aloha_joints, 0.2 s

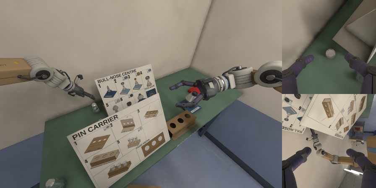R joints 81 51 -73 92 -46 46 -38, 421 -125 326, -7 94 -35, -99 -11 -9, 75, tips 0 -46 146, 0 45 147. L joints 109 43 -130 79 -40 8 -154, 566 372 160, 44 -12 -89, -26 -97 1, 65, tips 0 41 146, 0 -40 147. Torso joints 583. Base. Head 3 41. Camera 103 4 611, 75 4 -66, 5 -100 0
[1.898, 0.748, -2.271, 1.374, -0.693, 0.134, -2.682, 0.51, 0.000, 0.041, 0.146, 0.000, -0.040, 0.147, 1.415, 0.890, -1.281, 1.612, -0.808, 0.800, -0.660, 0.59, 0.000, -0.046, 0.146, 0.000, 0.045, 0.147, 0.583, 0.000, 0.000, 0.000, 0.049, 0.719]

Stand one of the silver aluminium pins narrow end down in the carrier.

[1.890, 0.747, -2.273, 1.374, -0.678, 0.118, -2.685, 0.51, 0.000, 0.041, 0.146, 0.000, -0.040, 0.147, 1.244, 0.930, -1.121, 1.719, -0.641, 0.778, -0.493, 0.60, 0.000, -0.047, 0.146, 0.000, 0.046, 0.147, 0.583, 0.000, 0.000, 0.000, 0.050, 0.719]
